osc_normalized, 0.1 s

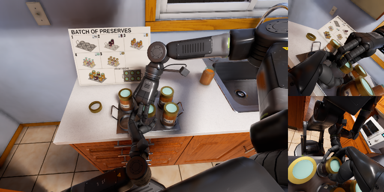R 351 -152 111, 1 -1 -100, -67 75 -1, 54, tips 15 11 124, 23 81 125, 6 81 125, -10 43 56, -22 42 51. L 348 -148 69, 54 -81 -21, -83 -55 0, 59, tips 15 -10 125, 24 -84 126, 7 -84 125, -10 -43 56, -22 -41 51. Base. Head -20 50. Camera 64 -28 565, 61 -22 -76, -34 -94 0

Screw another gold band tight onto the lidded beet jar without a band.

[0.002, 0.002, 0.000, 0.010, -0.010, -0.304, 0.18, 0.000, 0.000, 0.000, 0.000, 0.000, 0.000, 0.000, 0.000, 0.000, 0.000, 0.000, 0.000, 0.000, 0.000, 0.000, 0.000, 0.000, 0.000, 0.000, 0.000, 0.000, 0.08, 0.000, 0.000, 0.000, 0.000, 0.000, 0.000, 0.000, 0.000, 0.000, 0.000, 0.000, 0.000, 0.000, 0.000, 0.000, 0.000, 0.000, 0.000, 0.000, 0.000]
